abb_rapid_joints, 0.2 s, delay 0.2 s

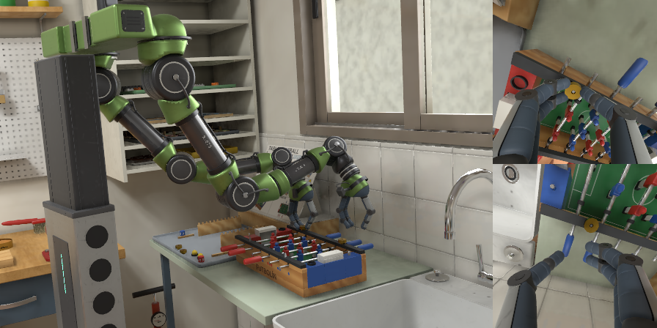R joints 12 22 88 -36 -91 -121, 601 -396 157, 0 0 -100, -22 98 0, 31, tips 0 -25 146, 12 24 146, -12 24 147. L joints -31 34 62 31 -67 130, 600 -157 116, 1 -3 -100, 24 -97 3, 15, tips 0 16 144, 12 -15 146, -12 -16 146. Torso joints 749. Base. Camera -653 -1521 589, 60 79 -13, 79 -61 -7
T_ROB_R: MoveAbsJ [11.8,22.3,87.9,-35.8,-90.5,-121.3], vmax, fine, tool0;
T_ROB_R: g_MoveTo 31.3;
T_ROB_R: Set_thumb [0.0,-24.8,145.7];
T_ROB_R: Set_index [11.5,23.6,146.1];
T_ROB_R: Set_middle [-11.5,23.6,146.6];
T_ROB_L: MoveAbsJ [-31.2,33.6,62.5,30.8,-67.1,130.0], vmax, fine, tool0;
T_ROB_L: g_MoveTo 14.7;
T_ROB_L: Set_thumb [0.0,16.0,144.4];
T_ROB_L: Set_index [11.5,-15.2,146.2];
T_ROB_L: Set_middle [-11.5,-16.4,146.4];
Set_torso [749.4];
Set_base [0.0,0.0,0.0];

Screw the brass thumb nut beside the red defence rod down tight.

T_ROB_R: g_MoveTo 31.6;
T_ROB_R: Set_thumb [0.0,-24.6,145.5];
T_ROB_R: Set_index [11.5,22.8,146.0];
T_ROB_R: Set_middle [-11.5,23.6,146.5];
T_ROB_L: MoveAbsJ [-29.8,37.7,55.2,38.6,-75.8,111.0], vmax, fine, tool0;
T_ROB_L: g_MoveTo 0.5;
T_ROB_L: Set_thumb [0.0,-6.9,133.5];
T_ROB_L: Set_index [11.5,2.8,138.2];
T_ROB_L: Set_middle [-11.5,3.3,138.7];
Set_base [-0.2,0.0,0.0];
